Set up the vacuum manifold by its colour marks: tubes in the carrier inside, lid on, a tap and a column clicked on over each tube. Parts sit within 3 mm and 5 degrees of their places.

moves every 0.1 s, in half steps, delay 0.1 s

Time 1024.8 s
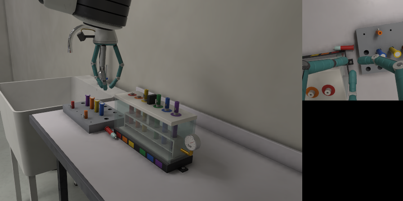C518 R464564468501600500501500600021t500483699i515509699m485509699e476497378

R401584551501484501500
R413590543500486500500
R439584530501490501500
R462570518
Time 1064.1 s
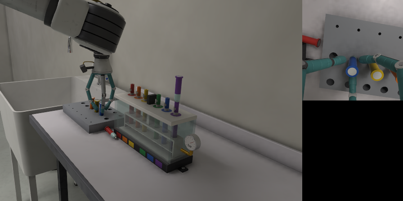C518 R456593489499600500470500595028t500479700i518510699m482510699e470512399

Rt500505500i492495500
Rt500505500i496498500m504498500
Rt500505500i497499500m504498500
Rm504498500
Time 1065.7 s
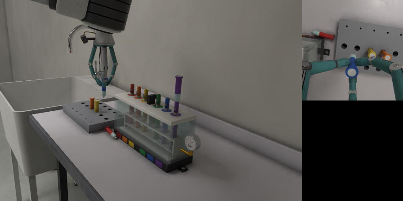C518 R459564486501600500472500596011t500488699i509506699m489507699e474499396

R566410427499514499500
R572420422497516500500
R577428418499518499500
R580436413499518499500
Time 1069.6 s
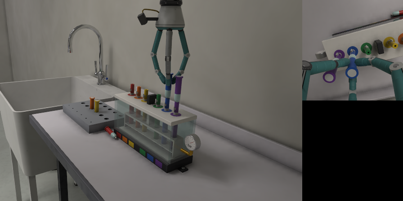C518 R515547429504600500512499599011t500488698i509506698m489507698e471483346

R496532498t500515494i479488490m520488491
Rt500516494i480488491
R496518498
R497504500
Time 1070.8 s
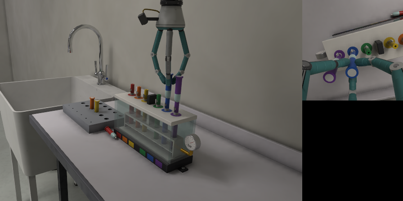C518 R515547429504600500512500599011t500488698i509506698m489507698e471484346

Rt500514495i482489492m517490493
Rt500516495i480488491m519489492
Rt500516494i479488490m520488491
hold
Ri479487490
hold
Rt500508497i489493496m510494496
R497500500t500501500i499500500m500500501
Rt500499500i501501500m499500500
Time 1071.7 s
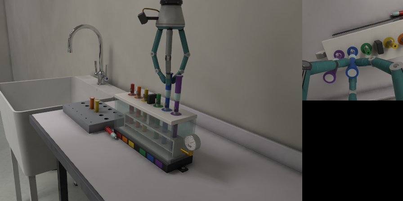C518 R515547429504600500512500599011t500488698i509506698m489507698e471483347

Rt500499500i501501500m499501500
R494496500t500498499i501501499m498501499
R494494500t500498500i502501500
R496488498t500492500i508504500m494504500
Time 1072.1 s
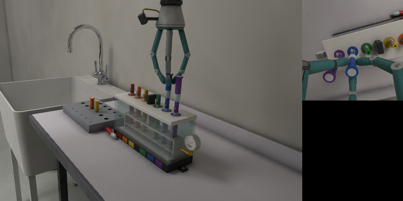C518 R515547429504600500512499599016t500485698i511507698m486508698e471484347

R497484500i508504501m494503501
R497470500t500494501m495503501
R494448502e504488507
R484436515500498500500t500500501i498499500m502499500e506482513
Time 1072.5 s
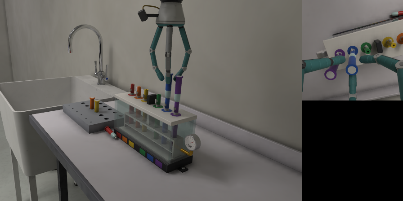C518 R515544429504600500512500599032t500477699i519511699m480511699e471483347

R464442535500494500500t500507498i491494497m509494497e509486522
R440464559500488500500t500502499i498499499m502499499e512498535
R420490579499484501500t500501500i502501501m499501501
R408514592499484501500t500498501
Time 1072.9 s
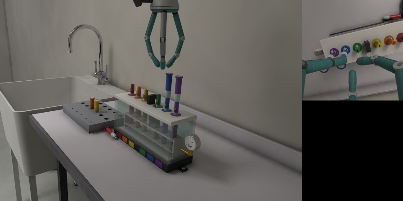C518 R509536435504600500508499600022t500480698i514508698m485509698e473481350

R401530599500482503500m498501501
R401542599500482503500
R402548598500482503500
R405552598500482503500
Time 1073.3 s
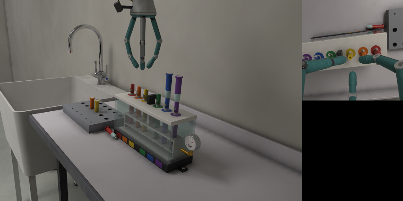C518 R494541451503600500498500600028t500479699i518510700m482510699e475484361

R404556596501482501500
R405558595501484501500e503534578
R407562594501484501500e499534584
R408566592501484501500e495536585
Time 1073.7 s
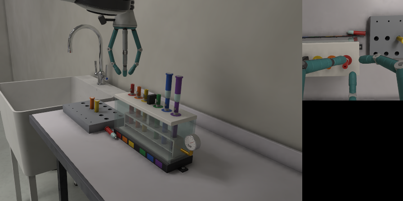C518 R480550466502600500489500599028t500479699i518510700m482510699e477490375

R410568591501484501500e491538589
R411570590501484501500
R411574587501484501500
R416580583501484501500
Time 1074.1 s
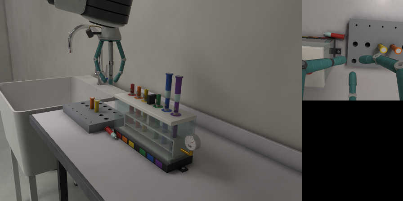C518 R463563483501600500479500598028t500479699i518510700m482510699e476496391

R422584581501486501500
R434580567500488500500
R451570547500490500500
R470550527
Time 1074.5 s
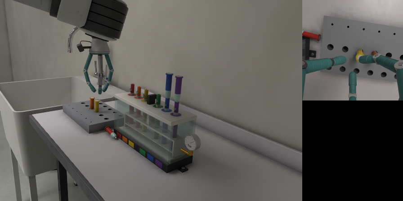C518 R451577496500600500471500596028t500479699i518510700m482510699e471505405

R485528510
hold
hold
hold
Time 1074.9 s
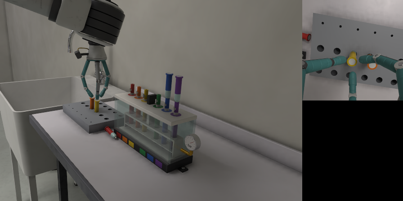C518 R449582498500600500469500595028t500479699i518510700m482510699e469508409

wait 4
R499498499
hold
hold
hold
R497504500
R497512500
R496530498
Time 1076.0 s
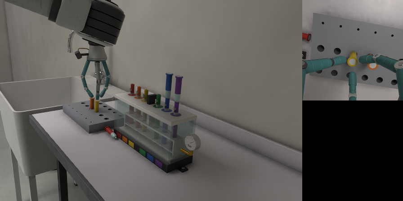C518 R449582498500600500469500595028t500479699i518510700m482510699e469508408

R496544498
R496550498
R497544500
R497528500
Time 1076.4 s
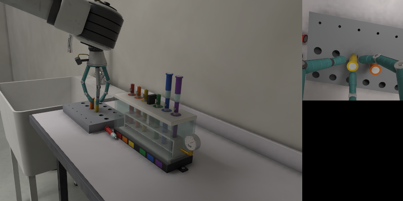C518 R449589498500600500469500595028t500479699i518510700m482510699e468511408

hold
hold
R497500500t500502500i497498500m502499500
Rt500507500i495497500m507496500
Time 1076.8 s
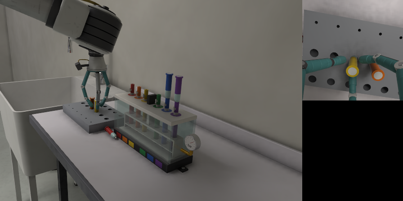C518 R449593498500600500469500595028t500479699i518510700m482510699e467513408

Rt500509500m504498500
Rt500504500i495497500m504498500
Ri498499500
Rt500505498i492495497m508495497
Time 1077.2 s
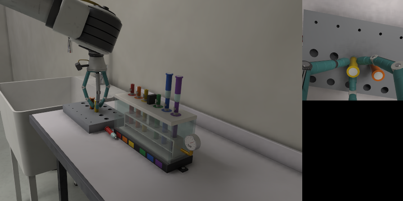C518 R449593498500600500469500595016t500487699i513507700m487508699e467513408

Rt500511496i486492494m515491494
Rm514492495
R497492500t500511496i485492494m515492494
R497466500i484491494
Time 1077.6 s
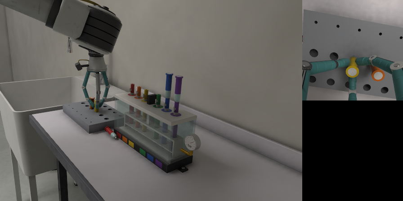C518 R449593498500600500469500595012t500488698i511506699m489506699e467513408

R499432499m516491494e514466495
R500396497i484491493e520450495
R505374493t500511496i483491493m517491493
R517368480t500512496m517490493
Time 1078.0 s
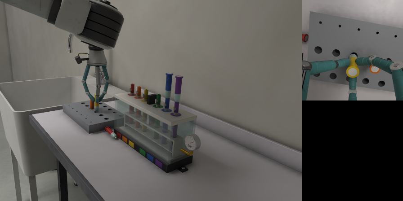C518 R449587498500600500469500595011t500488698i511506699m489506699e469509408

R533370462i482490493
R550380445499500499500i482490492m518490492
R562390434t500513496
R571400426i481489492m519490492
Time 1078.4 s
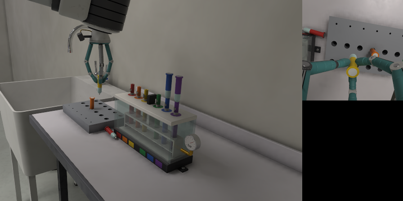C518 R454563493500600500469500595011t500489698i511506699m489506699e473499403

R577410421499500499500
R583420415500500497500t500514495i480489491m520489491e516454413
R584426411e512456409
R587434409499500496500i479488491e508458410
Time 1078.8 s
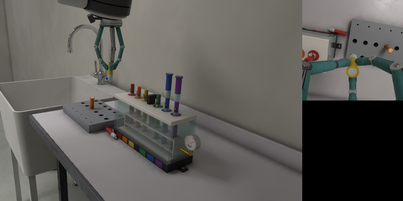C518 R467548480501600500469500595011t500489698i511506699m489506699e476491390

R590442406t500515495m521488491
R593454403i479488490
R595466405
R589488407497500497500
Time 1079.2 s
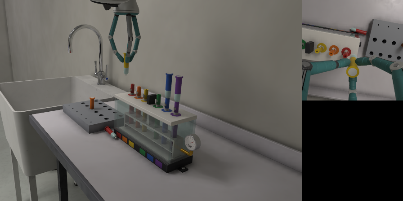C518 R483538465503600500469500595011t500489698i511506699m489506699e477485375

R581510417
R556530439
R533540465500500497500
R512532484
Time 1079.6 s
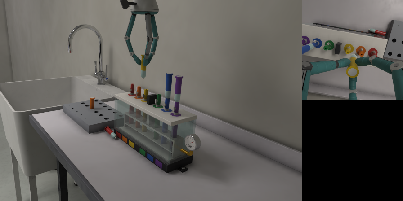C518 R497539451504600500469501595011t500489698i511506699m489506699e476484363

hold
hold
hold
hold
